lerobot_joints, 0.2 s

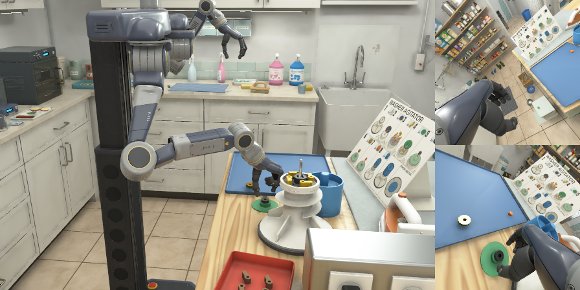R joints 83 38 -103 104 44 -57 -12, 430 -176 56, 0 -1 -100, 80 59 -1, 29, tips 15 16 124, 15 77 125, 6 43 74, -10 41 66, -21 39 59. L joints 104 73 -35 116 94 -110 5, 281 422 406, 0 0 -100, -100 0 0, 40, tips 15 -19 124, 21 -74 125, 4 -75 125, -12 -75 122, -27 -77 109. Torso joints 746. Base. Camera 399 -1359 635, -10 94 -34, 99 10 0
{"right_j1.pos": 82.6, "right_j2.pos": 37.5, "right_j3.pos": -103.1, "right_j4.pos": 103.9, "right_j5.pos": 43.6, "right_j6.pos": -57.1, "right_j7.pos": -12.3, "right_grip.pos": 31, "right_thumb_x.pos": 14.8, "right_thumb_y.pos": 15.9, "right_thumb_z.pos": 124.1, "right_index_x.pos": 14.6, "right_index_y.pos": 77.4, "right_index_z.pos": 125.3, "right_middle_x.pos": 5.8, "right_middle_y.pos": 43.2, "right_middle_z.pos": 74.2, "right_ring_x.pos": -9.7, "right_ring_y.pos": 40.6, "right_ring_z.pos": 66.2, "right_little_x.pos": -21.0, "right_little_y.pos": 38.8, "right_little_z.pos": 59.5, "left_j1.pos": 103.6, "left_j2.pos": 73.4, "left_j3.pos": -34.7, "left_j4.pos": 116.4, "left_j5.pos": 93.8, "left_j6.pos": -109.5, "left_j7.pos": 5.3, "left_grip.pos": 42, "left_thumb_x.pos": 15.2, "left_thumb_y.pos": -19.5, "left_thumb_z.pos": 123.9, "left_index_x.pos": 21.0, "left_index_y.pos": -74.2, "left_index_z.pos": 125.1, "left_middle_x.pos": 4.1, "left_middle_y.pos": -74.6, "left_middle_z.pos": 125.2, "left_ring_x.pos": -12.4, "left_ring_y.pos": -74.9, "left_ring_z.pos": 121.7, "left_little_x.pos": -27.4, "left_little_y.pos": -77.3, "left_little_z.pos": 109.5, "t1.pos": 746.3, "forward.pos": 0.0, "left.pos": 0.0, "turn_left.pos": 0.0}

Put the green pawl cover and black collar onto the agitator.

{"right_j1.pos": 83.1, "right_j2.pos": 37.1, "right_j3.pos": -104.0, "right_j4.pos": 103.1, "right_j5.pos": 43.2, "right_j6.pos": -56.2, "right_j7.pos": -12.9, "right_grip.pos": 31, "right_thumb_x.pos": 15.5, "right_thumb_y.pos": 15.4, "right_thumb_z.pos": 124.1, "right_index_x.pos": 15.2, "right_index_y.pos": 77.7, "right_index_z.pos": 125.3, "right_middle_x.pos": 5.7, "right_middle_y.pos": 43.2, "right_middle_z.pos": 74.2, "right_ring_x.pos": -9.8, "right_ring_y.pos": 40.6, "right_ring_z.pos": 65.5, "right_little_x.pos": -21.6, "right_little_y.pos": 38.7, "right_little_z.pos": 59.5, "left_j1.pos": 103.7, "left_j2.pos": 73.3, "left_j3.pos": -34.6, "left_j4.pos": 116.4, "left_j5.pos": 93.9, "left_j6.pos": -109.5, "left_j7.pos": 5.3, "left_grip.pos": 42, "left_thumb_x.pos": 15.3, "left_thumb_y.pos": -19.2, "left_thumb_z.pos": 124.0, "left_index_x.pos": 21.0, "left_index_y.pos": -73.4, "left_index_z.pos": 125.4, "left_middle_x.pos": 4.1, "left_middle_y.pos": -75.2, "left_middle_z.pos": 124.9, "left_ring_x.pos": -12.4, "left_ring_y.pos": -74.7, "left_ring_z.pos": 121.7, "left_little_x.pos": -27.2, "left_little_y.pos": -77.7, "left_little_z.pos": 109.4, "t1.pos": 746.3, "forward.pos": -0.1, "left.pos": -0.1, "turn_left.pos": 0.0}
